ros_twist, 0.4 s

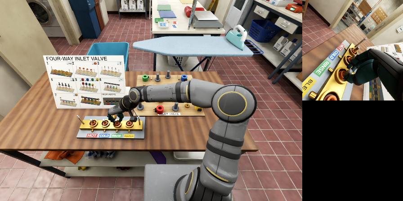R 356 333 936, -2 9 -100, 7 99 9, 15, tips 13 25 105, 20 52 105, 5 53 106. Base. Camera 17 160 1480, 65 0 -76, 1 -100 0

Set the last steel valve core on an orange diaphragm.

twist: {linear: {x: 0.080, y: -0.145, z: 0.072}, angular: {x: 0.00, y: -0.01, z: -0.44}}
gripper: {position: 0.032}
thumb: {thumb_x: 0.000, thumb_y: -0.006, thumb_z: 0.000}
index: {index_x: 0.000, index_y: 0.007, index_z: 0.000}
middle: {middle_x: 0.000, middle_y: 0.007, middle_z: 0.000}
cmd_vel: {linear: {x: 0.000, y: 0.000}, angular: {z: 0.000}}
